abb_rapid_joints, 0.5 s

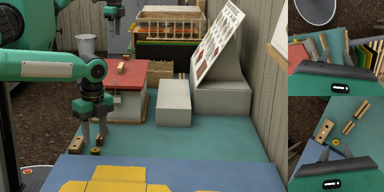R joints 109 84 -121 121 -95 79 -98, 430 -446 839, 0 -1 -100, 71 71 -1, 44. L joints 124 57 -110 135 -70 84 -126, 390 226 1001, 0 0 -100, 34 94 0, 43. Torso joints 553. Base. Camera 652 -1400 1344, -8 93 -36, 100 8 0
T_ROB_R: MoveAbsJ [108.9,84.4,-120.8,121.4,-95.1,79.1,-98.1], vmax, fine, tool0;
T_ROB_R: g_MoveTo 44.2;
T_ROB_L: MoveAbsJ [124.4,57.1,-109.6,134.9,-70.1,84.3,-126.1], vmax, fine, tool0;
T_ROB_L: g_MoveTo 43.0;
Set_torso [553.5];
Set_base [0.0,0.0,0.0];

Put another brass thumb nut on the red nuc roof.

T_ROB_R: MoveAbsJ [105.9,83.8,-122.0,120.8,-97.3,75.5,-97.7], vmax, fine, tool0;
